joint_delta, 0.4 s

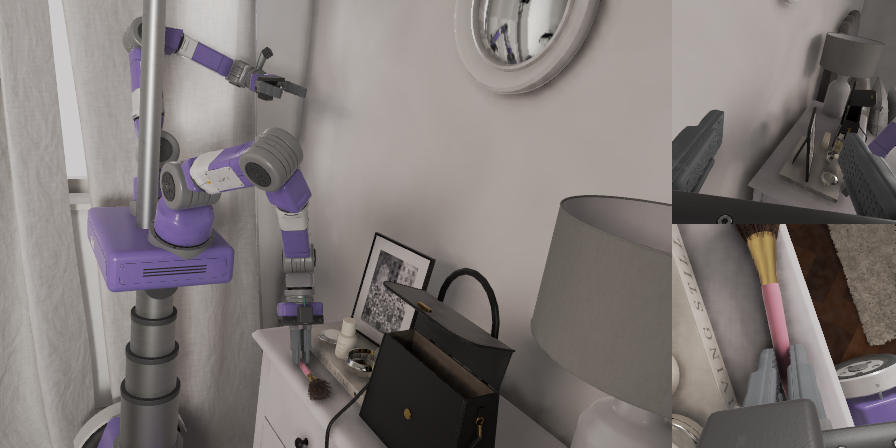R joints 79 43 35 135 59 -58 -22, 218 -459 883, -7 -42 -91, -99 16 0, 11. L joints -5 -11 -12 120 69 65 69, 382 95 1412, 38 -92 -11, -92 -38 -4, 94. Torso joints 330. Camera -352 -1485 1551, 49 82 -28, 87 -48 13

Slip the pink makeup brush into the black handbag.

R516428520527531542486489 L500499500500500500500500
